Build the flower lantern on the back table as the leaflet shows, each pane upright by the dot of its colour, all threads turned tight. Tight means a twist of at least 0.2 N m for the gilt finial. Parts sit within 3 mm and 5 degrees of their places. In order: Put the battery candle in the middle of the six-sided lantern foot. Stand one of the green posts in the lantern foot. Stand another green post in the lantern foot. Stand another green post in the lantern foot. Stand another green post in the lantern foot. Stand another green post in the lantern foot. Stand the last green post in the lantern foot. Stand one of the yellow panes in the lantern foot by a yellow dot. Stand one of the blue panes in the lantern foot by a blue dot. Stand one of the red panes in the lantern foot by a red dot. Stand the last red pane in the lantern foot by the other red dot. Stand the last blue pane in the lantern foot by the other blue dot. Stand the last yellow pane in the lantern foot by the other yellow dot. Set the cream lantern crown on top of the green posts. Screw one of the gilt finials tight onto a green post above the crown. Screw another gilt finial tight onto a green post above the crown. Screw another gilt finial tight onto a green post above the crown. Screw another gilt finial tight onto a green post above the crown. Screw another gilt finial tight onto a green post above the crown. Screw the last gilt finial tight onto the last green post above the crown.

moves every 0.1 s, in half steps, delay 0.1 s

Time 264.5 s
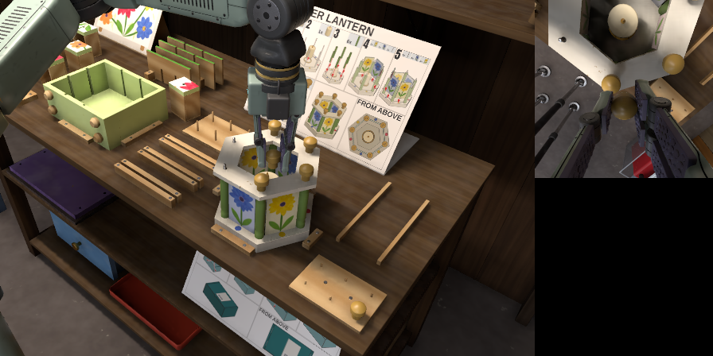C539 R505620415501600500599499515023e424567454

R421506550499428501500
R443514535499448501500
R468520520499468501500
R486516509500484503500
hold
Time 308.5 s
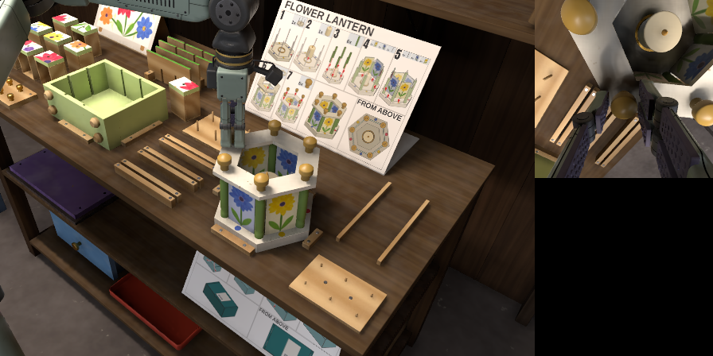C539 R489633448500600500508500400032e400570460

R499500501500380500500e500506503
R500500500500382500500
R500502500500378500500e500502500
R500500500501380501500e501506501
R500500500500386500468
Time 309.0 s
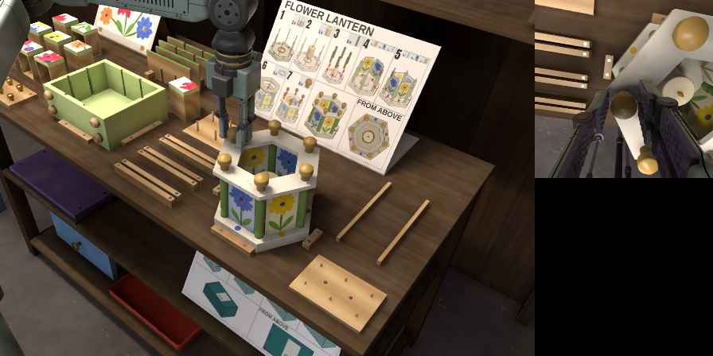C539 R489633448500600500593500463032e399570460

R500500500500428500500
R499500499500474500500
hold
hold
hold
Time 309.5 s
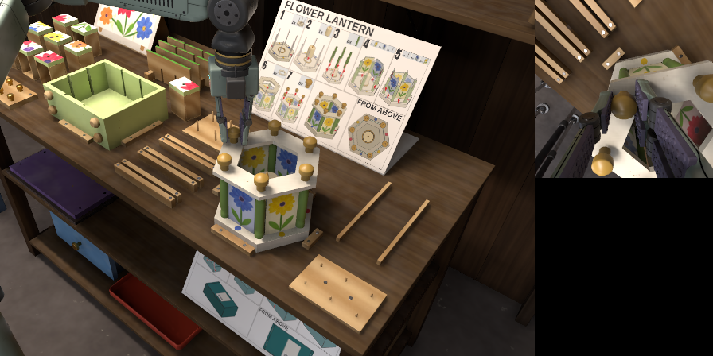C539 R489633448500600500599500517024e399569459

R500500500500510500500
R500500500500550500500
R500500500500594500500
R501500499500616500500
R501500499500620500500
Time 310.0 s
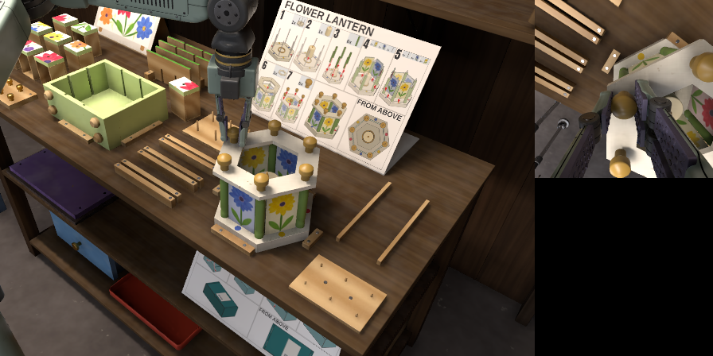C539 R489633448500600500600500492023e399572460

R501500499500622500500
R501500499500622500500
R501500499500620500500
R501500499500620500500
R501500499500622500500e505532507
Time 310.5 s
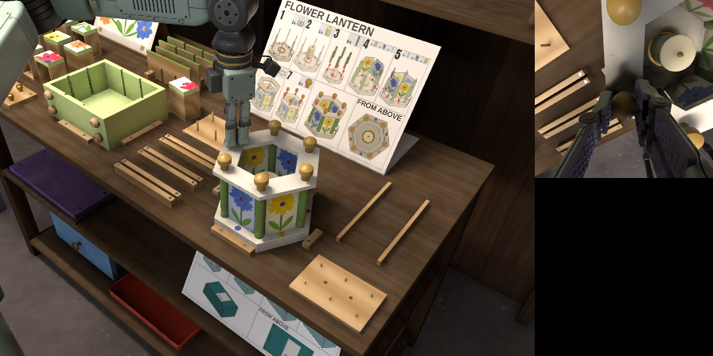C539 R489633448500600500537500407023e400579462

R501500499500622500500
R500500500500618500500
R500500500500620500500
R499500499500620500500
R499500499500622500500e499492499
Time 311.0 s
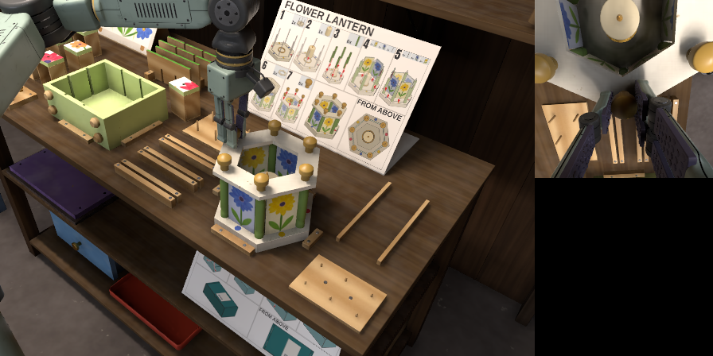C539 R489633448500600500426500433023e401586464

R500500500500620500500
R500500500500622500500
R500500500500622500500e501510501
R500500500500618500500e496488499
R500500500500622500500
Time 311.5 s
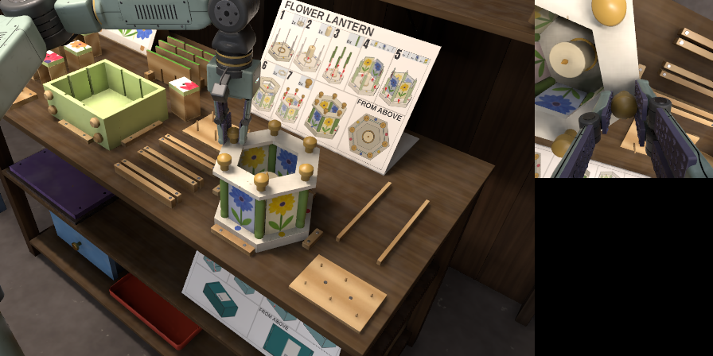C539 R489633448500600500407500536023e402587464

R500500500500622500500
R500500500500622500500
R500500500500614500500
R500500500500570500500
R500500500500526500500
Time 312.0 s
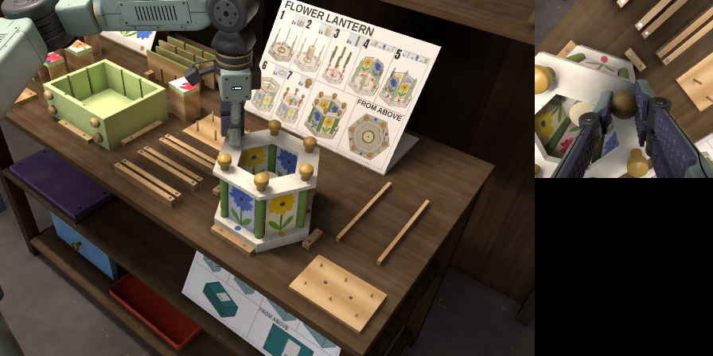C539 R489633448500600500491500600023e402589464

hold
hold
R500500500500500500510
R500500500500500500509
hold
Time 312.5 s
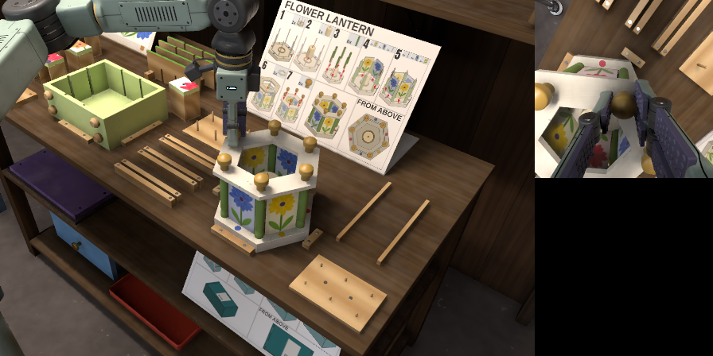C539 R489633448500600500502500600025e402589464

hold
R500500500500492500500
R500500500500450500500
R500500500500406500500
R500500500500382500500
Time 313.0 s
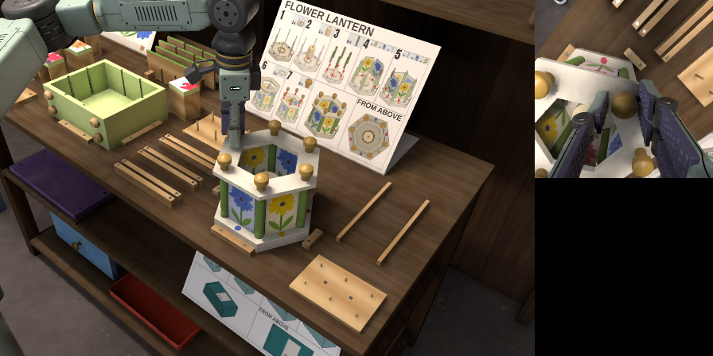C539 R489633448500600500488500599032e402588464

R500500500500380500500
R500500500500380500500
R500500500500378500500
R500500500499380499500
R501498499499378499500
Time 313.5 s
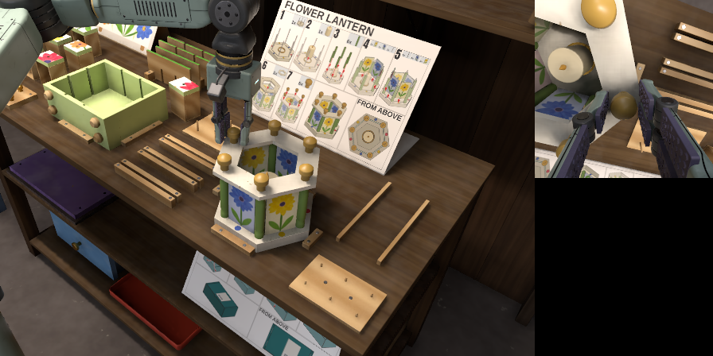C539 R489633448499600500403499524032e401583463

R500500500500380500500
R500500500500380500500
R500500500500380500500
R500500500500378500500
R501500501500378500500
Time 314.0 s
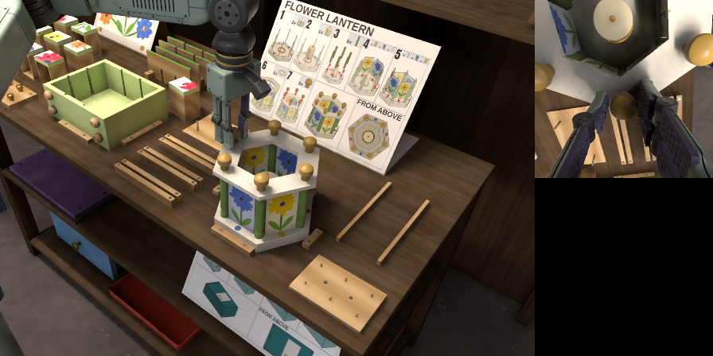C539 R489633448500600500436500423032e400576462

R500500500500380500500
R500498500500378500500e497492497
R500500500500378500500
R501500501500380500500e499498499
R499500501500378500500e499504501
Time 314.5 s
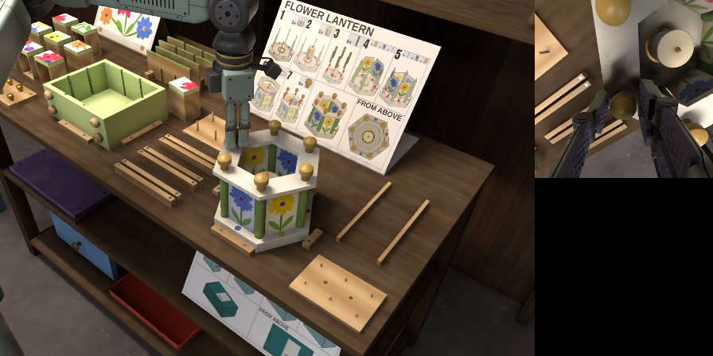C539 R489633448500600500540500408032e400570460

R500500500499378499500e497500500
R500500500500382500500e497506503
R499500499500382500500
R500500500500386500468e501496499
R499500501500428500500
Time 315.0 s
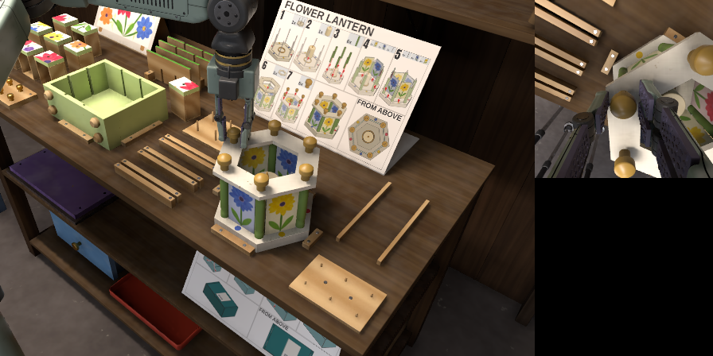C539 R489633448501600500599499484032e399570460

R500500500499474501500
hold
R500500500500500500500
hold
R500500500500508500500
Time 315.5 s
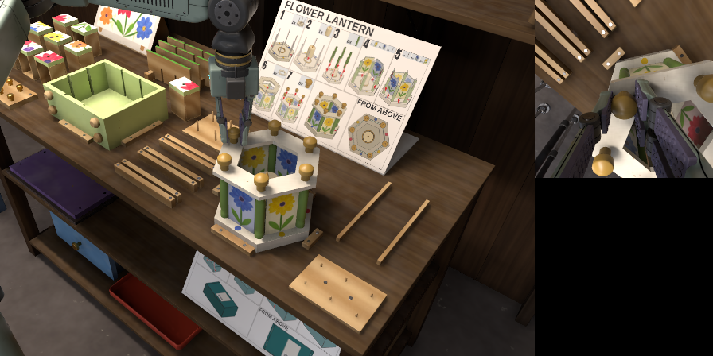C539 R489633448500600500599500517023e399570460

R501500499500550500500
R501500499500594500500
R501500499500618500500
R501500499500620500500e503538511
R501500499499618499500
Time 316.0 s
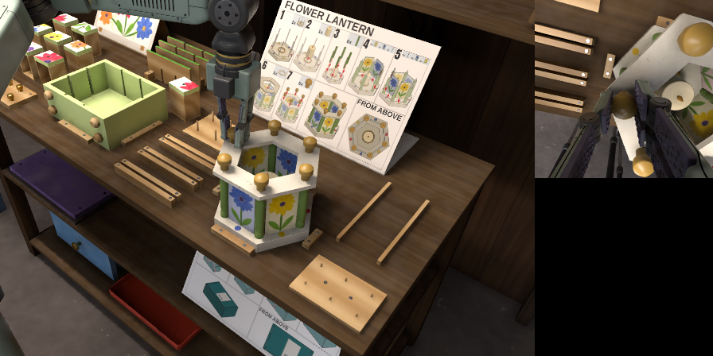C539 R489633448500600500586500450023e400574461

R501500499499620499500
R501500499499620499500
R501500499499622499500
R501500499499620499500
R501500499499622499500
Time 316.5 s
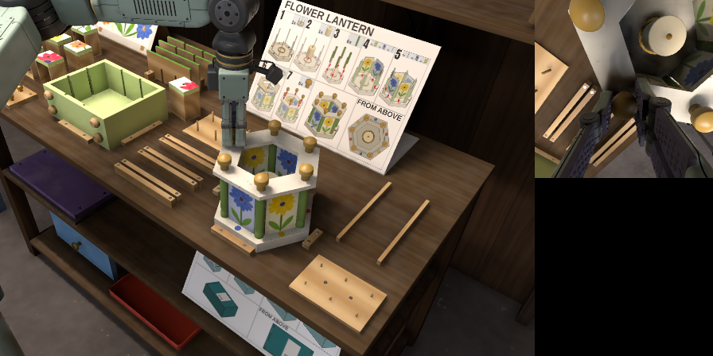C539 R489633448500600500494500400023e401582463

R500500497499622499500
R500500497500622500500
R499500499500622500500e500502500
R499500499500620500500e499494499
R499500499500622500500
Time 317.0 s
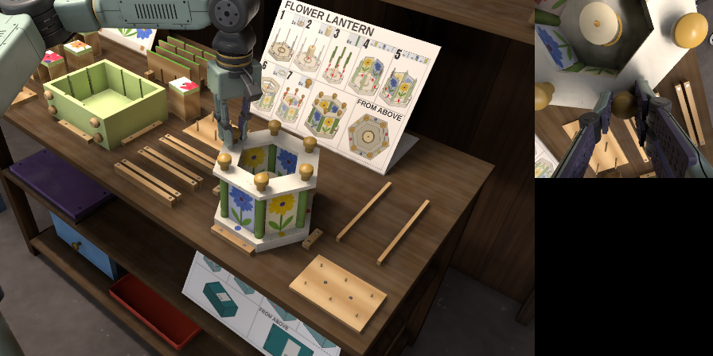C539 R489633448500600500408500462023e401586464

R499500499500620500500
R499500499500620500500e497496500
R500500500500624500500e496486499
R500500500500620500500
R500500500500616500500
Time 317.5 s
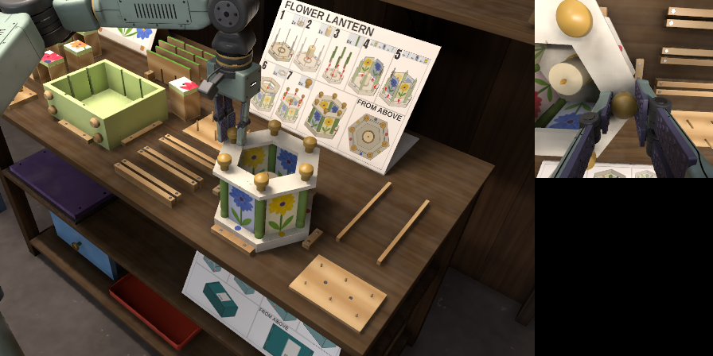C539 R489633448500600500424500565024e401585464

R500500500500490500500
hold
hold
hold
hold
R500498500500532500500
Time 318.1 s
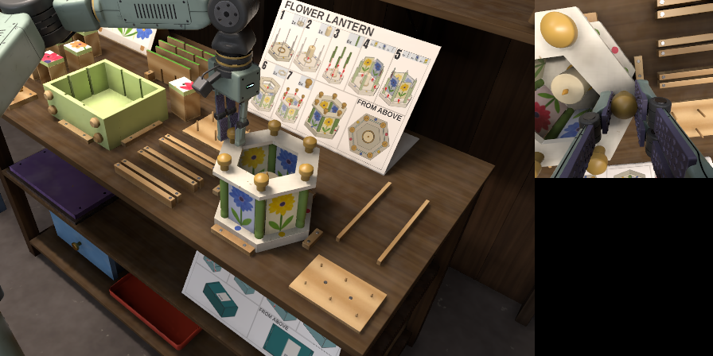C539 R489633448500600500429500571023e401586464

R500498500500566500500
R500498500500584500500
R500498500500582500500
R499498499500566500500
R500498500500546500500
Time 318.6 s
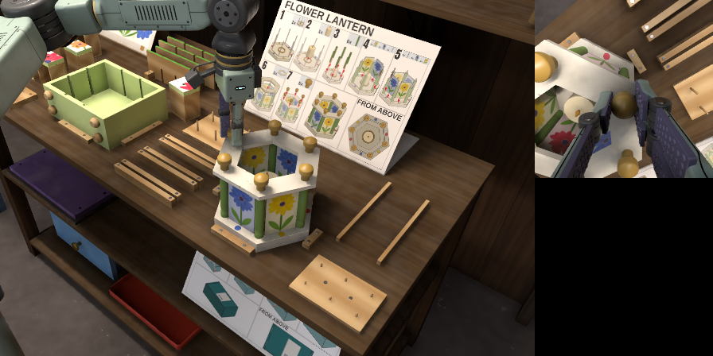C539 R489633448500600500468500595024e402588464

R501498499500530500500
R501498499500516500514
hold
R500500500500504500500
R500500500500502500500
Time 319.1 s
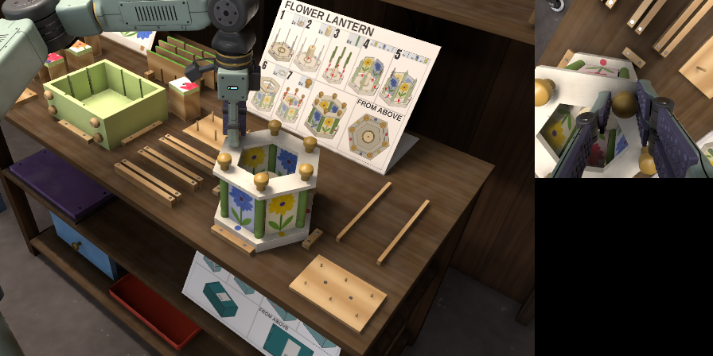C539 R489633448500600500498500600027e402589464

R500498500
R500486500
R499468501
R494444497e498456493
R488424489500500500522e490430488
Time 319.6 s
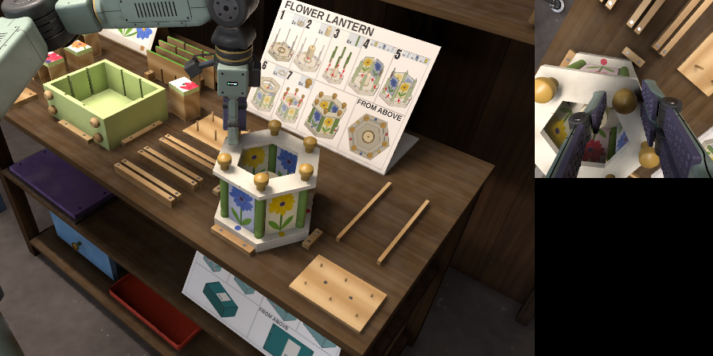C539 R489630448500600500499500600038e402587464

R469420474e477436487
R452426461
R444438457
R446444458
R458458466
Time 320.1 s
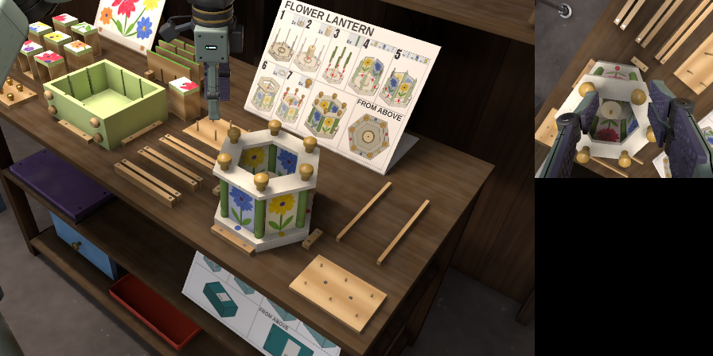C539 R480610441501600501499499600058e395573461

R472472477
R485488489
hold
hold
R500500500
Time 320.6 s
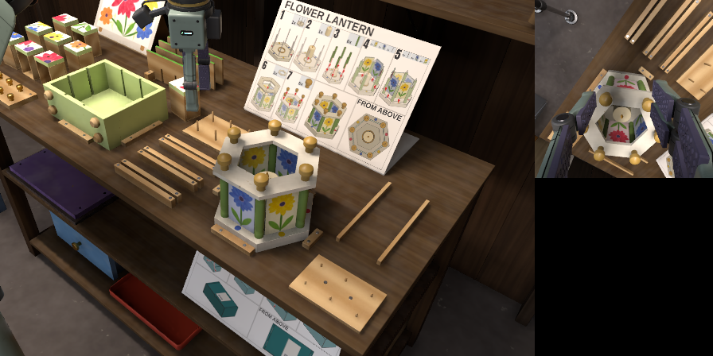C539 R474604436500600501499499600060e391570460

hold
hold
hold
hold
hold
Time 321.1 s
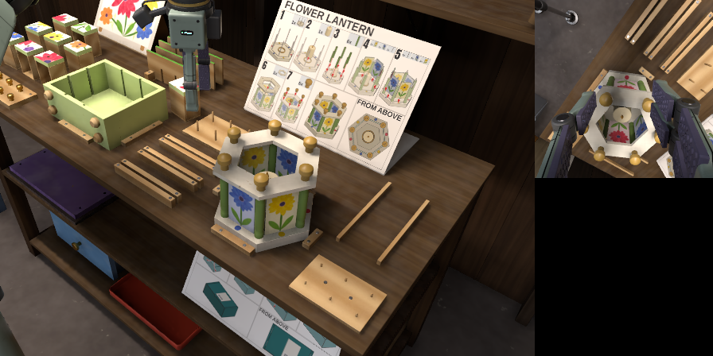C539 R474604436500600500499500600060e391570460

hold
hold
hold
hold
hold
